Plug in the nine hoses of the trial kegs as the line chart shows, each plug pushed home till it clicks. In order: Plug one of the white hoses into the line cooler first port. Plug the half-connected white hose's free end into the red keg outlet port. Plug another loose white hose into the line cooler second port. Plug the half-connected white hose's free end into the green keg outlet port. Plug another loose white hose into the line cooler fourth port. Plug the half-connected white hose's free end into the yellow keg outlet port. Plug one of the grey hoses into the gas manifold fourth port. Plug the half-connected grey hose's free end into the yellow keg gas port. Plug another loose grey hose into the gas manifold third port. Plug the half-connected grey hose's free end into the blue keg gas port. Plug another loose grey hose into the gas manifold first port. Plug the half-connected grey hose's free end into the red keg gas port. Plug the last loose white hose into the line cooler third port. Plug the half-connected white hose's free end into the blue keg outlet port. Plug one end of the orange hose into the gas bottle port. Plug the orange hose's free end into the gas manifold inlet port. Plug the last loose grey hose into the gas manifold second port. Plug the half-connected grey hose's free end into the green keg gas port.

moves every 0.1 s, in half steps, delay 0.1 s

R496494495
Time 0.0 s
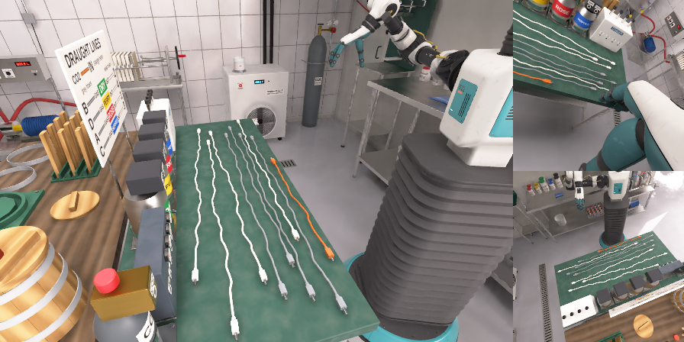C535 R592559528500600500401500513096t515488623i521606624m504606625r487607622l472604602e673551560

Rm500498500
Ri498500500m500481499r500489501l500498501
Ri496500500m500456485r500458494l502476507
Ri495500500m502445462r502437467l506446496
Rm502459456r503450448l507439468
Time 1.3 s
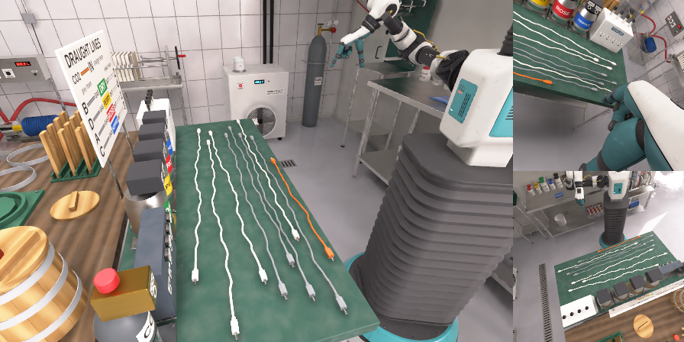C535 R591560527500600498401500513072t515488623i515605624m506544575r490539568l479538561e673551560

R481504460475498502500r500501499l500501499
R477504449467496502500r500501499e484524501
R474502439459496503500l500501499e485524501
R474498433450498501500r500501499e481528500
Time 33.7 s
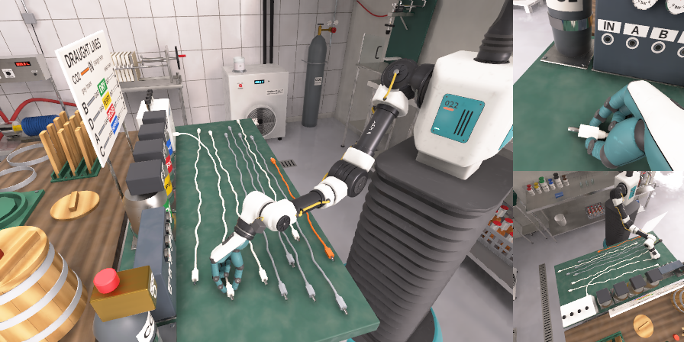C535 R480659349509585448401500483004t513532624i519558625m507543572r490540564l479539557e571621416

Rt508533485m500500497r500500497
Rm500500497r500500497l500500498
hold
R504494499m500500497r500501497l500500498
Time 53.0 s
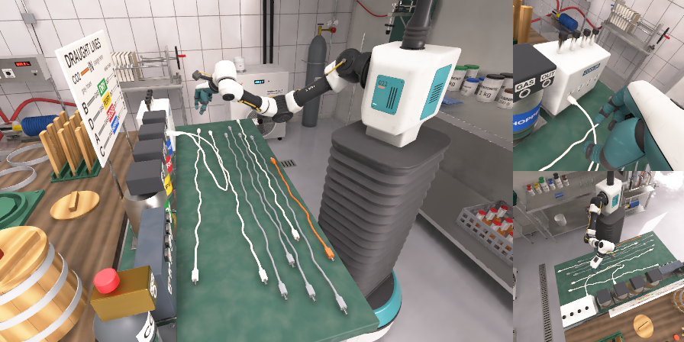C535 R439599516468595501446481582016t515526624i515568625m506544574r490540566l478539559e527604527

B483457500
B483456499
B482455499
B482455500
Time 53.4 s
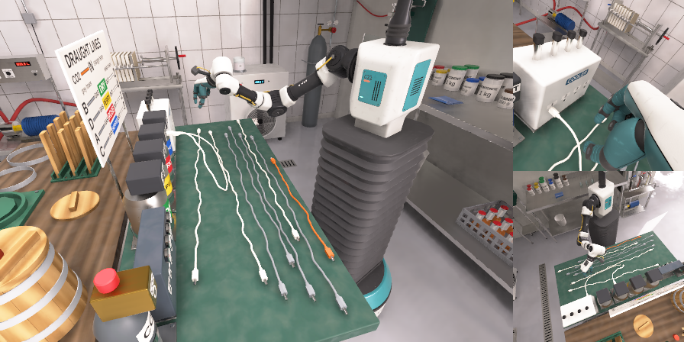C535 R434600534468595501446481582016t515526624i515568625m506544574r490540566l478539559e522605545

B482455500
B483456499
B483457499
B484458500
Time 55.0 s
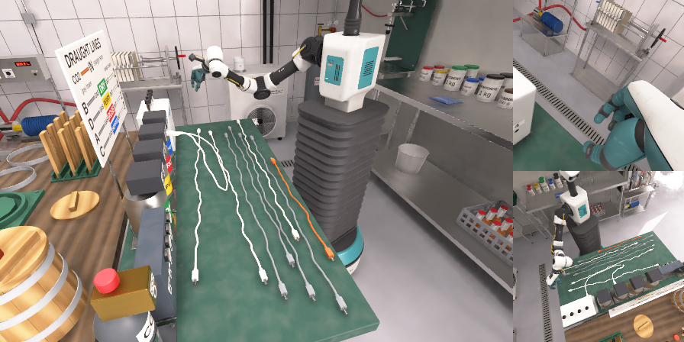C535 R419600595468595501446481582016t515526624i515568625m506544574r490540566l478539559e507605605

hold
hold
hold
hold
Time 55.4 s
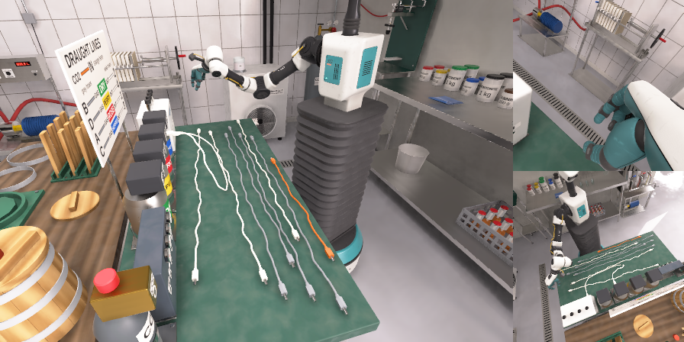C535 R419599597468595501446481582016t515526624i515568625m506544574r490540566l478539559e506605607

hold
hold
hold
hold
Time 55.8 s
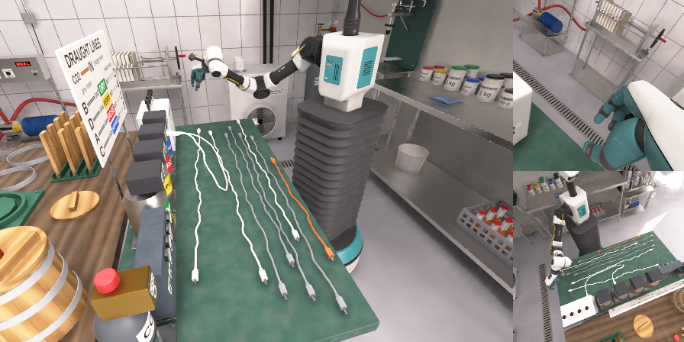C535 R419600597468595501446481582016t515526624i515568625m506544574r490540566l478539559e506605607

R503500497504496499500
R501508496507492496500
R500518494512486492500
R499526492519482488500
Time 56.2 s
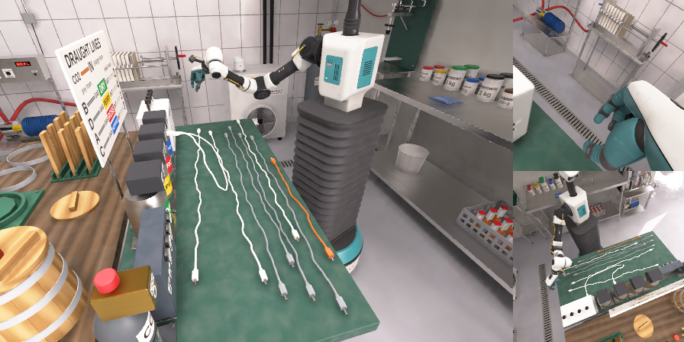C535 R419601596470595503442480579016t515526624i515568625m506544574r490540566l478539559e507605607

R499532490523478486500
R498534488523476486500
R501534489524474484500
R501536489524474484500
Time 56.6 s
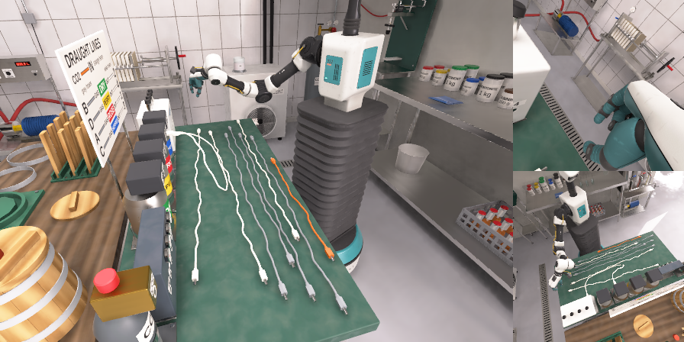C535 R418609595479597514428475565016t515526624i515568625m506544574r490540566l478539559e508609603

R501536489525474486500
R501536489523474486500
R501536489522474484500
R499536490524476484500
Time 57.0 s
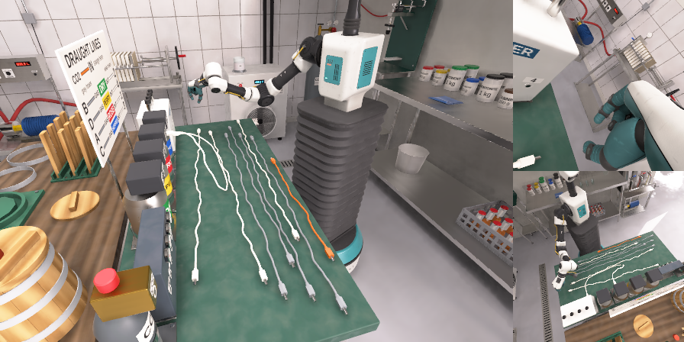C535 R418617593486595528415474545016t515526624i515568625m506544574r490540566l478539559e511613600

R498536488525476486500
R500536487523476486500
R503536489523474486500
R501536491524474484500
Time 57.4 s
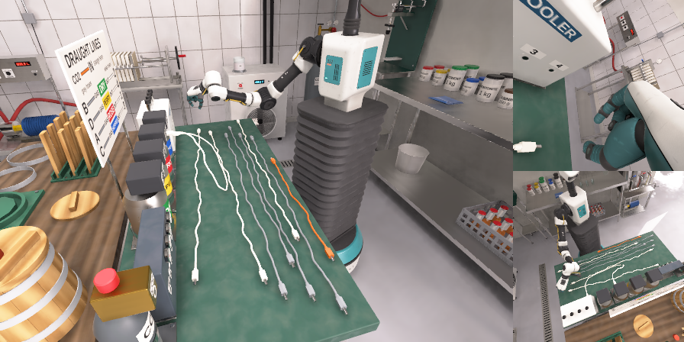C535 R418625592490590542406478525016t515526624i515568625m506544574r490540566l478539559e513616596

R501538489524474484500
R501536489523476486500
R503538489525474486500
R501536491525474486500
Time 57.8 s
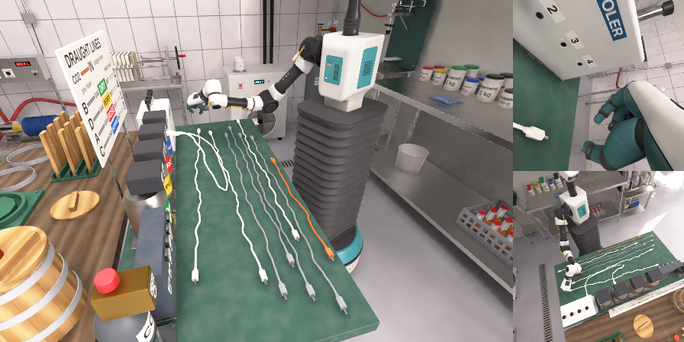C535 R417633590491583556401486504016t515526624i515568625m506544574r490540566l478539559e516619592

R501536491522476484500
R501532491519478488500
R502524493516484491500
R503514495511490494500
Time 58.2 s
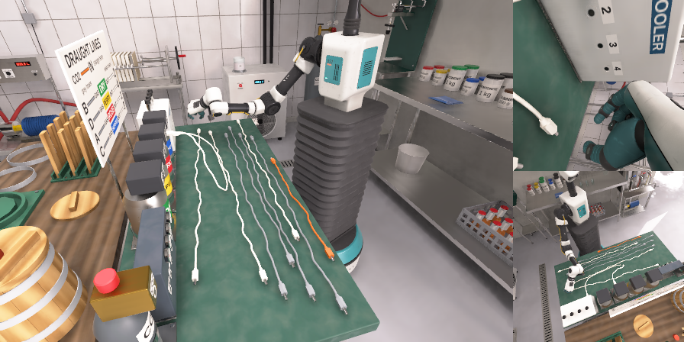C535 R417641589488574566401497486016t515526624i515568625m506544574r490540566l478539559e518621590

R503502497505494496500
R504498499
hold
hold
R502506499
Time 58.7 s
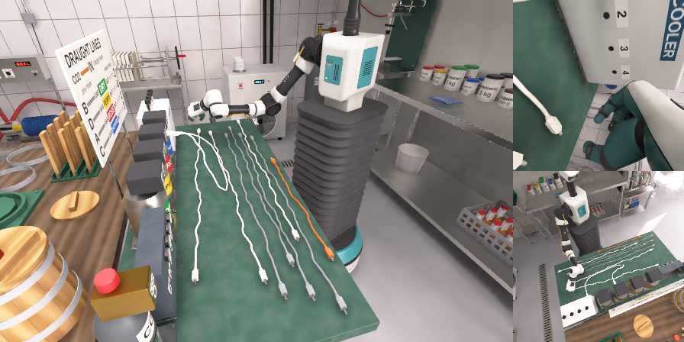C535 R417642588488572569402500482016t515526624i515568625m506544574r490540566l478539559e519622589

R502520499
R504538499
R504548499499500503500
R504550499
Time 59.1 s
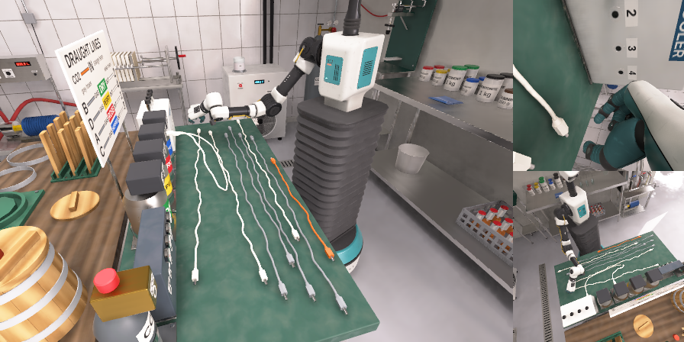C535 R417647588488572568402500482016t515526624i515568625m506544574r490540566l478539559e520623588

R502544499
R502534499
R504526499
R503516497
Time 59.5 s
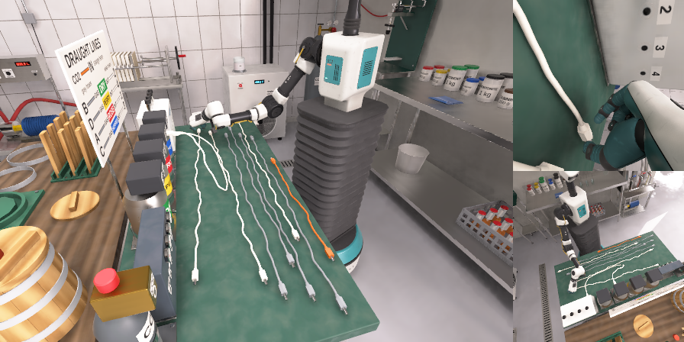C535 R417657588488572568402500482016t515526624i515568625m506544574r490540566l478539559e522624587

R502508499
hold
hold
Rt500504500i500496500
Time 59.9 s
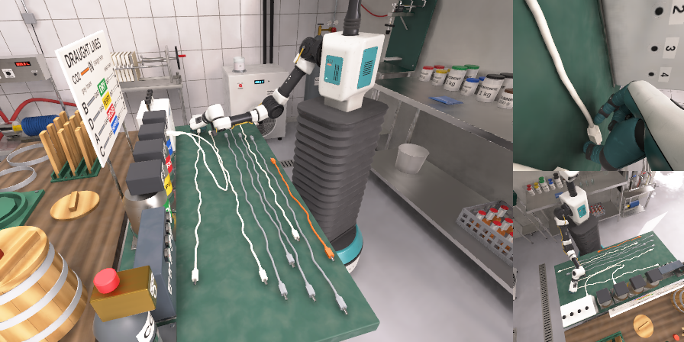C535 R417660588487572568402499482016t515526624i515568625m506544574r490540566l478539559e522624586

hold
Rt500504500i500496500
Rt500504500i500495500
Rt500504500
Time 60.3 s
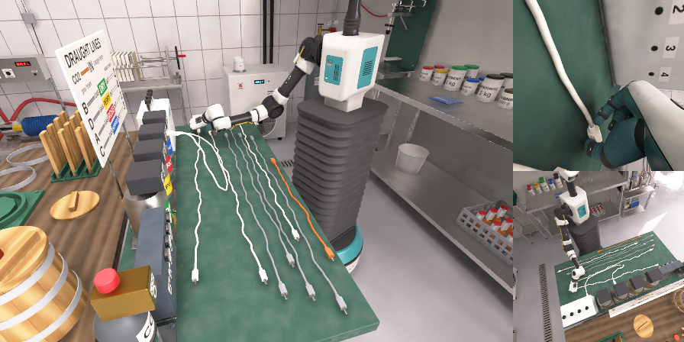C535 R417660588487572568402499482010t515530624i515564625m506544574r490540566l478539559e522624586

Rt500504500i500495500
Rt501505498i501494498
Rt502518494i503482493m500500497r500500498l501500498
Rt504530487i506471486r500500497
Rt504533485i506469484m500500497l501500497
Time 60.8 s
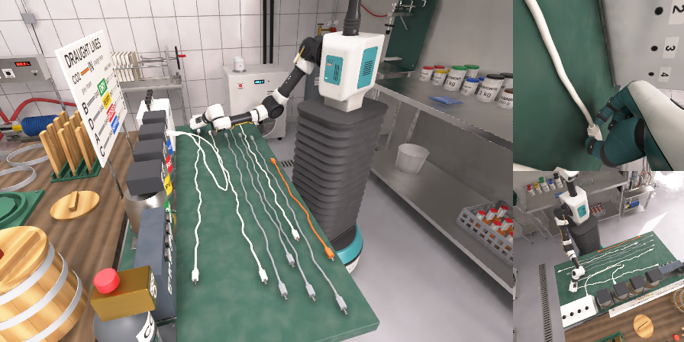C535 R417660588487572568402499482005t515532624i516560625m506544574r490540566l479539559e522624586

R502494499t504533485i506469484m500500497r500500497
R502486499m500500497r500500497l501500497
R504476499m500500497
R503460497500498500500m500500497r500500497l500500498
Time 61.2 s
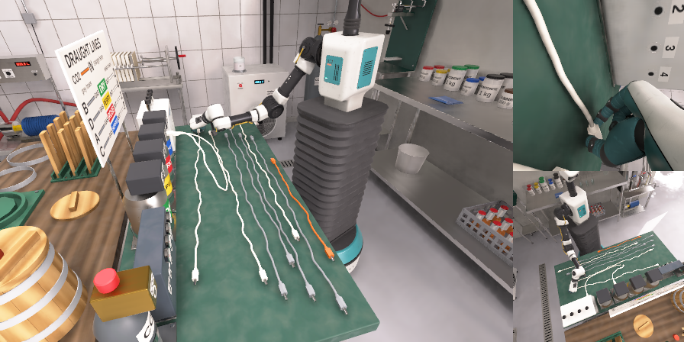C535 R417659588487572568402499482004t515533624i516560625m506544570r490540562l479539556e522624586

R504448494500494500500m500500497l500500498
R503446491500486500500
R506454487500480500500m500500497r500501497l500501498
R507464483500472500500
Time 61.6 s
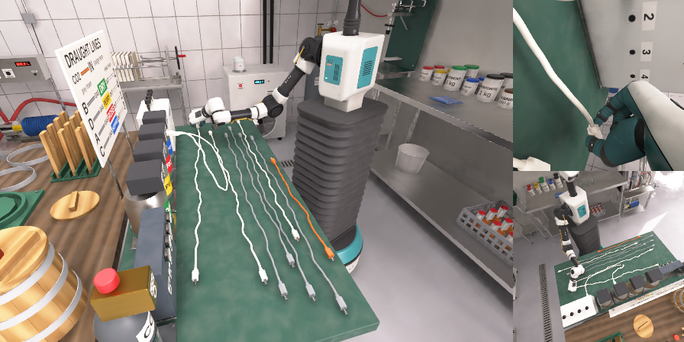C535 R417650587484572567403499477004t515533624i516560625m507544566r490540559l479539553e522624589

R507472477500466500500
R507476475500462500500t505532485m500501498r500501499l500501499
R507478475500462500500
R507478475500460500500
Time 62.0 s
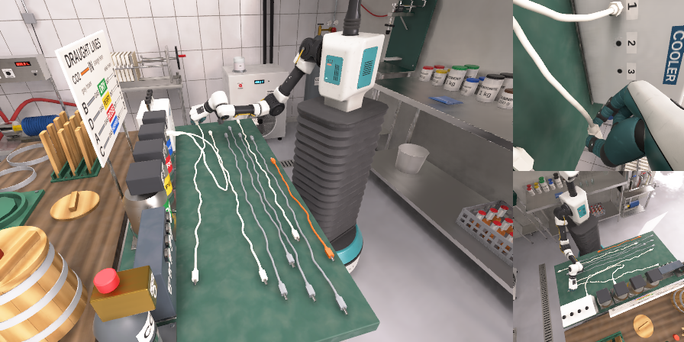C535 R417645583469572562410500456004t515533624i516560625m507545564r490541557l478540551e524624596

R507478475500460500500r499502499l500501500
R507478477500460500500
R507478477500462500500
R507478477500462500500
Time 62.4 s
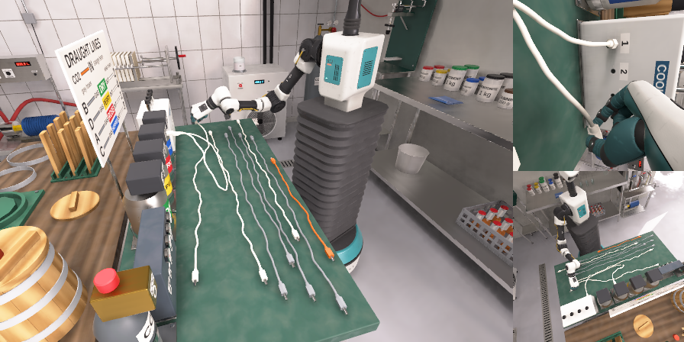C535 R418641577453572551427500432004t515534624i516560625m507545563r490543556l478542551e526622605

R505478475498460501500
R505478475497460499500
R505480477499462498500
R505478477500462500500
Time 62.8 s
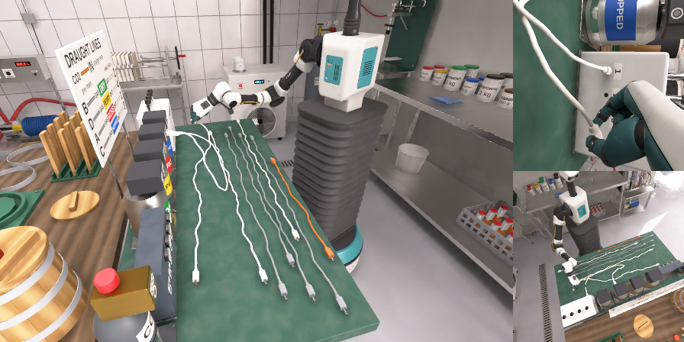C535 R418637572440572536448500414004t515534624i516560625m507545563r489543556l478542551e525617614

R505478477500460500500
R505478477500460500500
R503478476499460498500
R503478476497460499500
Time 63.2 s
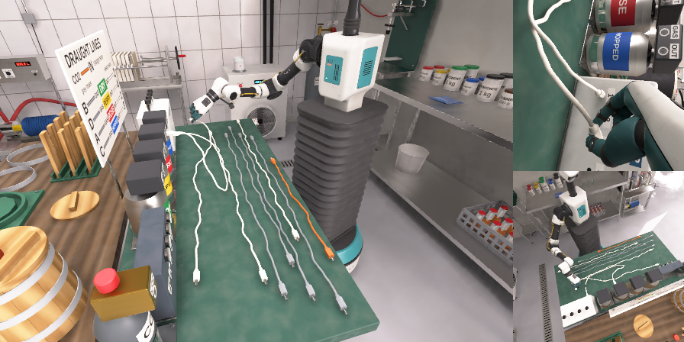C535 R419633566433572518474501403004t515534624i516560625m507545563r489543556l478542551e522610622

R503478476498462501500
R501482479500462500500
R500486479499464498500
R493492479499468498500
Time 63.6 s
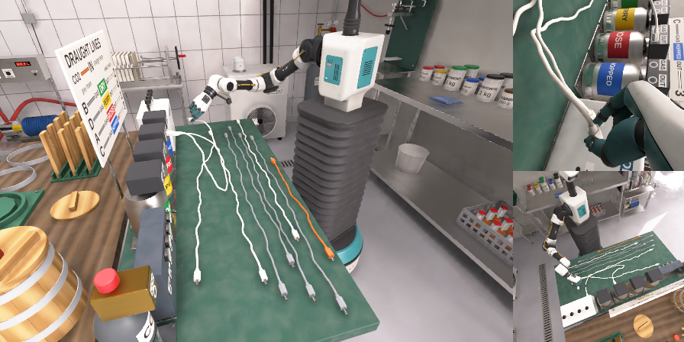C535 R419630561430572499502500400004t515534624i516560625m507545563r489543556l478542551e518603626

R489504480500474500500
R482516483500482500500
R479526486500488500500
R482524489499492498500
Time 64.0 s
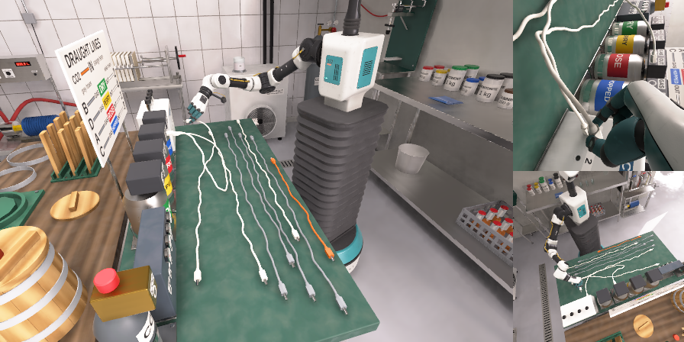C535 R416631557432572486521500402004t515534624i516560625m507545563r489543556l478542551e513603620

R489516493
R497506497
hold
Rt506532485
